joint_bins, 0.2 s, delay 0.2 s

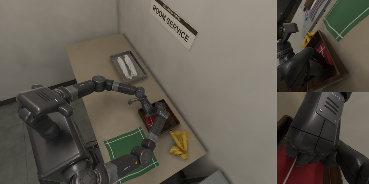R joints 60 7 -51 48 61 -50 -44, 659 -16 835, 24 -3 -97, 44 89 9, 3, tips 16 39 123, 21 58 125, 4 57 125, -13 57 122, -28 59 109. L joints 67 18 -76 64 93 -53 -66, 564 4 835, 24 -3 -97, 9 100 -1, 3, tips 15 -39 124, 21 -57 125, 4 -57 125, -13 -57 122, -28 -60 109. Torso joints 308. Base. Camera 157 -323 1875, 37 43 -82, 83 -55 8

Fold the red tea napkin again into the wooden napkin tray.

128 128 128 129 128 128 129 45 129 129 128 128 130 128 128 129 128 128 130 128 128 130 128 129 128 128 128 128 127 129 40 128 128 128 128 127 128 128 127 128 128 127 128 128 127 128 128 128 128 128
